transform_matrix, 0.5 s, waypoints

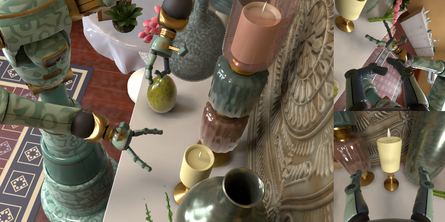R 514 73 202, 75 63 -21, 65 -76 1, 83, tips 0 -50 96, 0 50 97. L 414 131 313, 41 -65 -64, -16 -74 65, 0, tips 0 0 96, 0 -7 72. Camera 820 -163 902, -44 38 -81, 58 81 6
right matrix: 0.152 0.647 0.747 0.514 0.143 -0.762 0.631 0.073 0.978 0.011 -0.208 0.202; gripper: 0.083; thumb: 0.000 -0.050 0.096; index: 0.000 0.050 0.097
left matrix: 0.900 -0.160 0.406 0.414 0.161 -0.744 -0.649 0.131 0.406 0.649 -0.643 0.313; gripper: 0.000; thumb: 0.000 0.000 0.096; index: 0.000 -0.007 0.072

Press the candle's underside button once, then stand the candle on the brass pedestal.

done
